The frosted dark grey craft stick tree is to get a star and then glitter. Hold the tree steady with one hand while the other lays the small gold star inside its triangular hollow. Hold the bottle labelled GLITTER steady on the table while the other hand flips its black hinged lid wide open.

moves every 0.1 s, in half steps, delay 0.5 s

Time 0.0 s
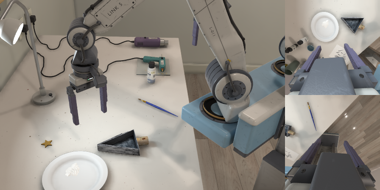C534 R562635540500600500578500562080e614534504 L465643429500600500578500562080e526538433

hold
R495506493502496502500 L495504503500504500500
R486514482503490505474 L486512510500510500473
R473530464505480509500 L473526522500520500500
R459544446509470511500 L457540534500530500500
R447556432510462516500 L445550545500538500500
R442562425512458518500 L439556548500542500500
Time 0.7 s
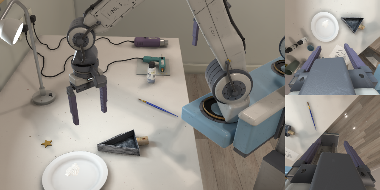C534 R562635540500600500578500562080e614534504 L465643429500600500578500562080e526538433

R440564421509456519500 L436558550500544500500
R439566419509456519500 L436560552500544500500
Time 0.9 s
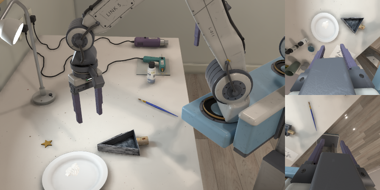C534 R561636538499600501576500565054e614534504 L464644430500600500580500560053e525538433

R435566416509454521500 L436560552500544500500
R436568412507456521500 L436558552502544502500
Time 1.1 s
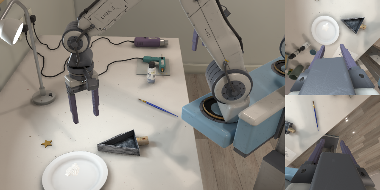C534 R557640533495600503570501571054e613534503 L460647433500600500585500552053e521540434

R434570410507456523500 L436558550502544502500
R434570408507456523500 L436558550502544502500
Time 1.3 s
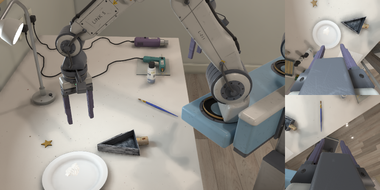C534 R552645527490599506561502579054e611534502 L455652437500600500591500542053e515544435

R432572406507458525500 L436560552500546500500
R431572403504458527500 L436560552500546500500
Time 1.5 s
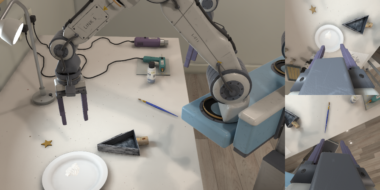C534 R547651521484598507550502586054e607535501 L449657441501600500595500530053e509548437

R429574401504460529500 L436560552500544500500
R430576397504460531500 L436562552500544500500
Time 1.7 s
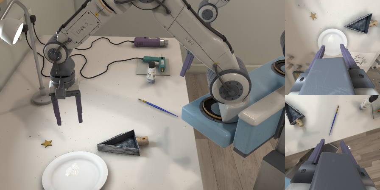C534 R542656513477597506539503592054e603537500 L444661445500600500598500517053e504553439

R428576397503462533500 L434568551502542502500
R428576397503462533500 L434576553502542502500
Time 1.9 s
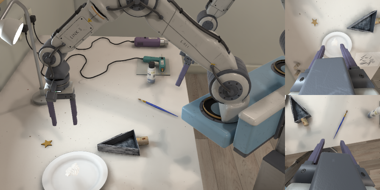C534 R536662506470595505527503596054e596539498 L439666449500600500600500505053e499558442

R429576401501466533500 L436586552502534502500
R434580408499470532500 L443592545500524500500
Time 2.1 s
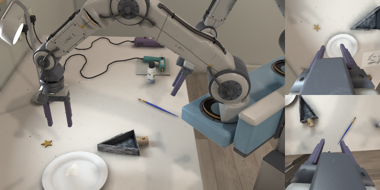C534 R530668499462593502515504599054e590543496 L434671454501600500600499492053e494564444

R445576430498478526500 L457584536500514500500
R462566456500486516500 L470566524
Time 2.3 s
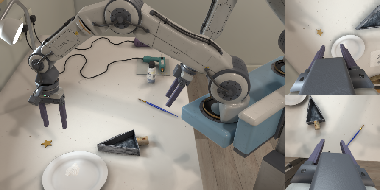C534 R526673492457590500506503600054e582548492 L430675457501600500598499482053e490571447

R479546479 L482542514
L491522507
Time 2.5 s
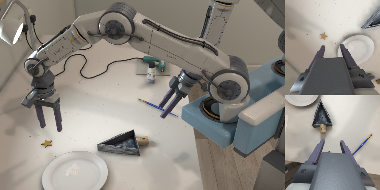C534 R519681482447585494492502600054e574554488 L423683462500600500595500468053e486580449

R496510497
hold
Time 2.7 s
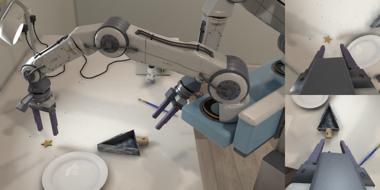C534 R513687474441580490484501599054e568562484 L418690466501600500592499462053e482590451

hold
hold
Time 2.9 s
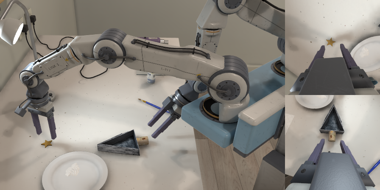C534 R511692471438577488481500598054e563570481 L416695468501600500592499460053e480599453

R492510499 L500512500
R484520498 L500524500
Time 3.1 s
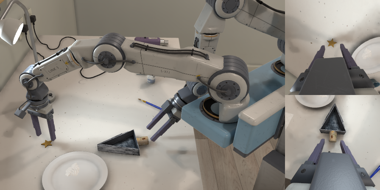C534 R510695470437577487480500598054e561573480 L415697468501600500592500460053e480603453

R472534496 L500538500
R465542493 L500542502
R469540494 L502538502
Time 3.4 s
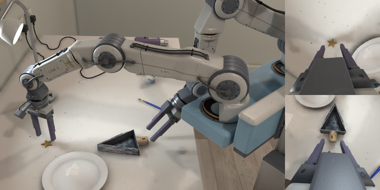C534 R509695470437577487480500598054e561574480 L415698468500600500592500460053e480603453

R477530495 L500526502
R486516496 L502514500
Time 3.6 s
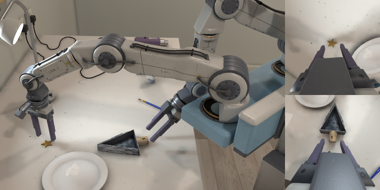C534 R509695470437577487480500598054e561574480 L415698468500600500592500460053e480604453

hold
hold
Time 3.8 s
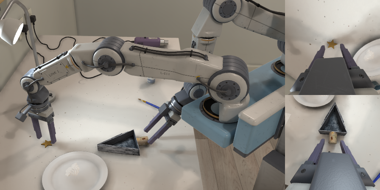C534 R507699470437577487480500598054e559576480 L415702468500600500592500460053e480606453

hold
R500500500500500500470 L500500500500500500481
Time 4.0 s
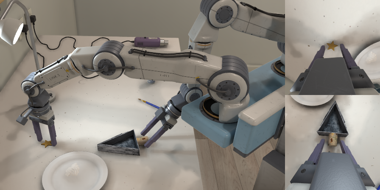C534 R504701469437577487480500598054e558580480 L415704469500600500592500460053e479609453

hold
hold
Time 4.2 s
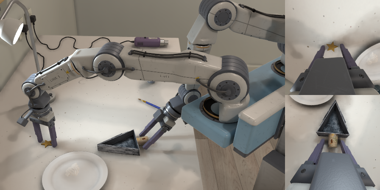C534 R503703469437577487480500598054e557582479 L415706469500600500592500460053e479610453

hold
hold
L500500500500500500496
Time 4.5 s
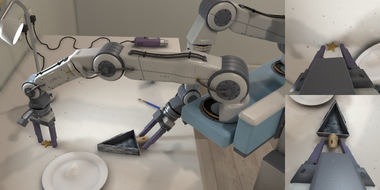C534 R503703469437577487480500598054e557582479 L415706469500600500592500460053e479610453

R500500500500500500490
hold
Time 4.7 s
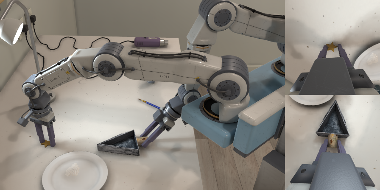C534 R502703469437577487480500598031e557582479 L415706469500600500592500460037e479610453

hold
hold
hold
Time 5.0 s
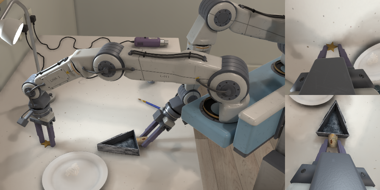C534 R502703469437577487480500598031e557582479 L415706469500600500592500460037e479610453

L504482499
L508462499
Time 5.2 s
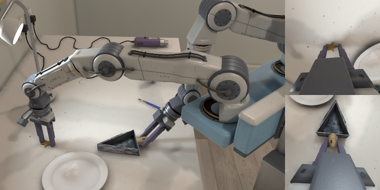C534 R502703469437577487480500598030e557582479 L415706469500600500592500460037e479610453

L527432498500496500500
L551414497500492500500
L585424496500482500500
R502500500 L616448494500474500500
L639476491500468498500
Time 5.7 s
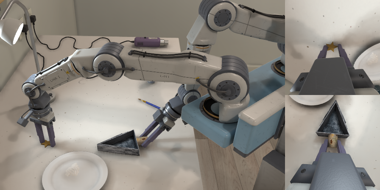C534 R502703469437577487480500598030e557583479 L415706469500600500592500460037e479610453

L647490490500466498500
L651498489498466498500
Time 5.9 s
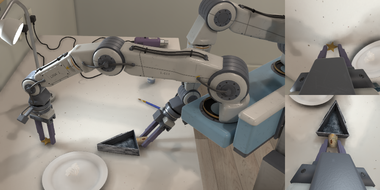C534 R502703469437577487480500598030e557583479 L416701468500600500592500460037e480604453

L651500491498466498500
L653500491498464498500
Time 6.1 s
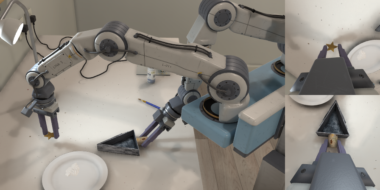C534 R502703469437577487480500598030e557583479 L420696468500600500593500463037e483591453

L651500491500460498500
L649502491500458498500
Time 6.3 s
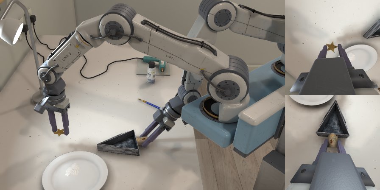C534 R502703469437577487480500598030e557583479 L429692468499600500595501470037e487580453

L639504489500460498500
L608512491500468498500
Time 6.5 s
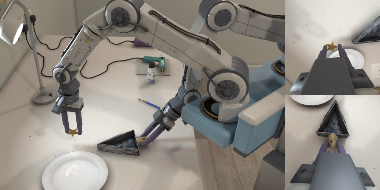C534 R503703469437577487480500598030e557583479 L444691467499600500598501482037e491572454

L572520494500480498500
L537518497
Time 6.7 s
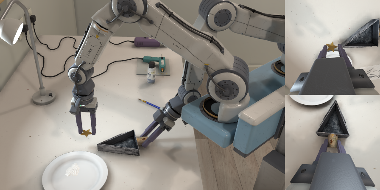C534 R503703469437577487480500598030e557583479 L456691466499600500600501492037e495566455

hold
L506504499500498500500
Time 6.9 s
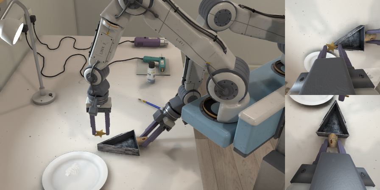C534 R503703469437577487480500598030e557583479 L469691466499600500600501504037e499561455

hold
hold
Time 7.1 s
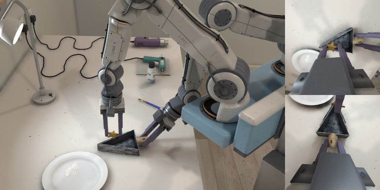C534 R503703469437577487480500598030e557583479 L479691465499600500599501514037e502558456

hold
L508508501
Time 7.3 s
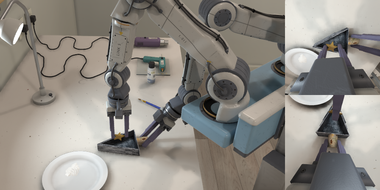C534 R503703469437577487480500598030e557583479 L483693465500600500598500518037e502559457

L514518504
L516532504
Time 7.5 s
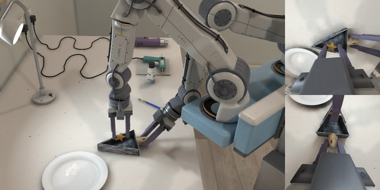C534 R503703469437577487480500598030e557583479 L483694465500600500598500518037e502559457

L514542504
L508546501
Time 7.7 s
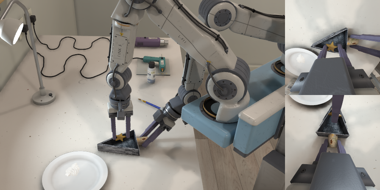C534 R503703469437577487480500598030e557582479 L484694465500600500598500519037e502559457

L504544501
L500534500
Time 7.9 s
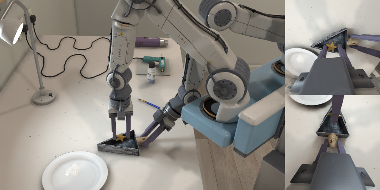C534 R503703469437577487480500598030e557582479 L484694465500600500598500519037e502559457

L500522500500500500510
L500512500500500500506
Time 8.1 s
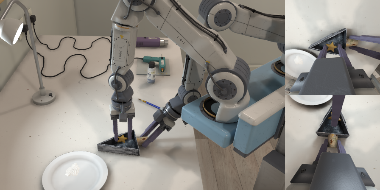C534 R503703469437577487480500598030e557583479 L486697465500600500598500519037e501561459

hold
hold
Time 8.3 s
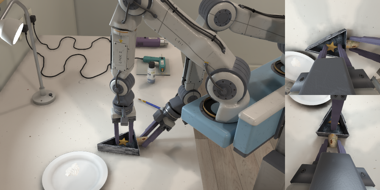C534 R503703469437577487480500598030e557583479 L486701465500600500598500519037e498564460

hold
hold
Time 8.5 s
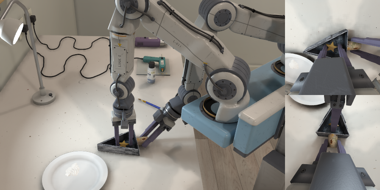C534 R503703469437577487480500598030e557582479 L486704465500600500598500519037e497567461

L500484500
R500500500500500500516 L500464500
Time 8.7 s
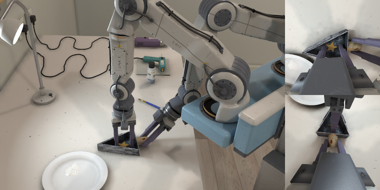C534 R503703469437577487480500598030e557582479 L486705465500600500598500519043e496568461

L490432499500500502500
R500498500 L483410504502502502500
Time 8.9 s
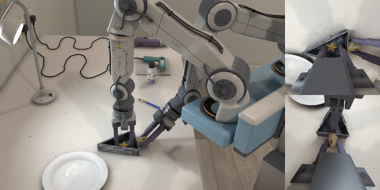C534 R503703469437577487480500598030e557582479 L486705465500600500598500519043e496568461

R504488501 L481410536502512502500
R508474503 L486428573502522498500
R515448506 L497454609503532490500
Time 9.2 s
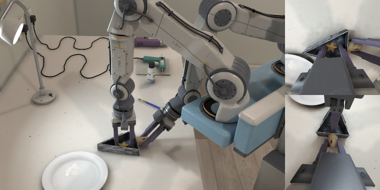C534 R503703469437577487480500598030e557583479 L486705465500600500598500519043e496568461

R520426515500502500500 L508474628506536485500
R524422542500510502500 L517484640511538479500
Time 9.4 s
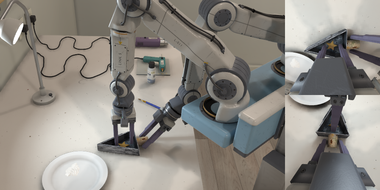C534 R503703469437577487480500598046e557583479 L486700465500600500598500519043e499564460

R526432572500520502517 L520490644517534476500
R526454599500528502500 L520490642524530473500
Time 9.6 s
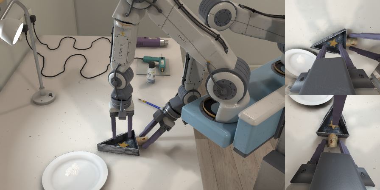C534 R503703469437577487480500598046e557582479 L484694466499600501598501518043e503558458

R524472615502532502500 L519490636528528472500
R525484623502534502500 L518490630532526472500
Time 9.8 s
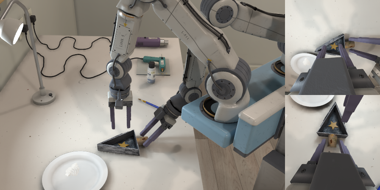C534 R504700469437577487480500598046e558579480 L483688474500600501600500509043e507556461

R525488627502536502500 L517490622536522473500
R525490627501536504500 L516490615538520475500
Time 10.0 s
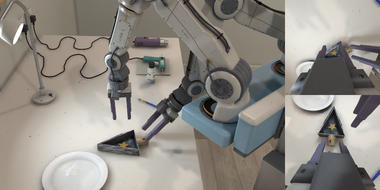C534 R506693471437576488481500598046e561573481 L484686485506600503600494498043e509557466

R525490627501536504500 L515490609540520475500
R523490626501536504500 L513490605542518478500
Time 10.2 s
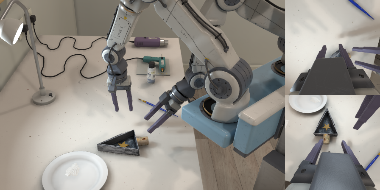C534 R508688479435576492488500599063e564568485 L486685497513599507599487489043e508560471

R525490627502536502500 L512490599542518478500
R525490627502538502500 L513490595543516480500
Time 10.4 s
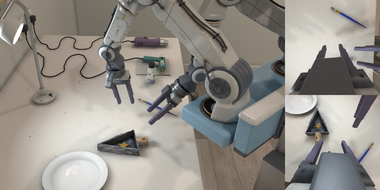C534 R510687488435576499498499600063e564566490 L487685508522597514596481480043e507563474

R527492627502536502500 L513490591543516482500
R527492627501536504500 L514490589545516484500
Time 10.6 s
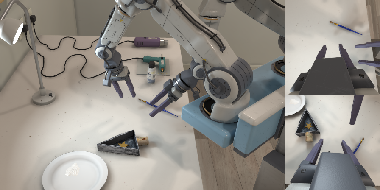C534 R512686499434575506508499600063e565566495 L489684518530593522593476472043e505567476

R527490627501536504500 L512490585544516486500
R527490627501536504500 L511490582546514488500
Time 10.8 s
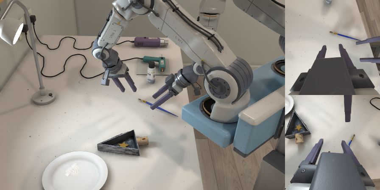C534 R514685509434574512518499598063e566565500 L490683526538588530589474464043e503571478

R527490627502536502500 L511490578548514491500
R527492627502536502500 L513492577548512493500
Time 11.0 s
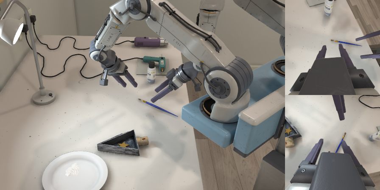C534 R515685517435574518525499597063e567565505 L491683532543583536587473458043e501576480

R523494624502536502500 L518494575548514493500
R512508615502532502500 L530498577543516496500
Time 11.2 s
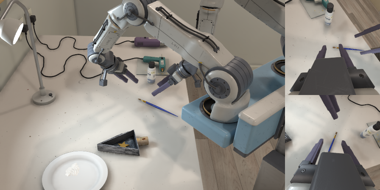C534 R518684530437573526537499593063e568565511 L492682542550574545582475449043e500581482

R498520601502524502500 L540502574539516497500
R488528573 L546506561526512500500
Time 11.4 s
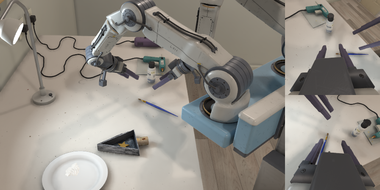C534 R520683541439572533547500588063e570564516 L493681549555566551579478443043e498587483

R485528546500508500500 L542508544
R489520523 L529506524
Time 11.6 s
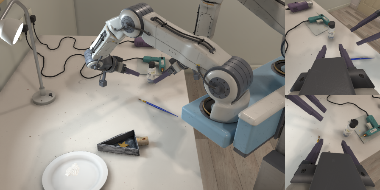C534 R522682551442572539556500583063e572564520 L494680555559557557576485437043e498593485

L517504510502500500500
hold
